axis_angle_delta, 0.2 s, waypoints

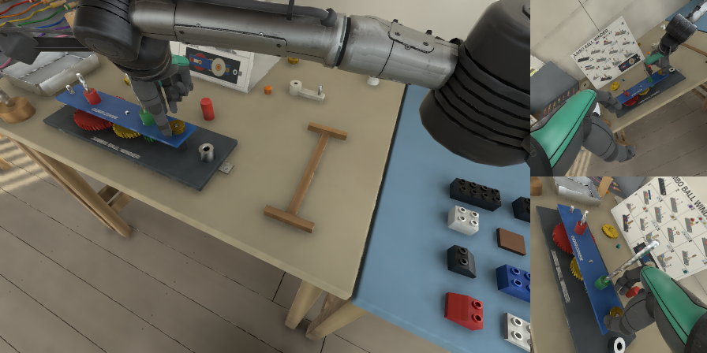R 565 170 75, 0 -1 -100, 97 22 0, 46, tips 17 15 125, 24 75 125, 7 75 125, -10 40 66, -21 39 60. L 420 443 304, -5 -8 -100, -90 44 1, 70, tips 15 -4 124, 24 -89 125, 6 -89 125, -10 -40 66, -22 -39 59. Base. Head 0 34. Camera 219 0 354, 61 0 -79, 0 -100 0

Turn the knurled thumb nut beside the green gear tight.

right position: 1.1 0.5 0.0; gripper: 3.2; thumb: -0.3 0.6 -0.1; index: 0.0 -0.1 0.0; middle: 0.0 -0.1 0.0; ring: 0.0 0.0 0.0; little: 0.0 0.0 0.0
left position: 0.1 0.0 0.0; gripper: 7.0; thumb: 0.0 0.0 0.0; index: 0.0 0.0 0.0; middle: 0.0 0.0 0.0; ring: 0.0 0.0 0.0; little: 0.1 0.0 0.0
base: 0.0 0.0 0.0
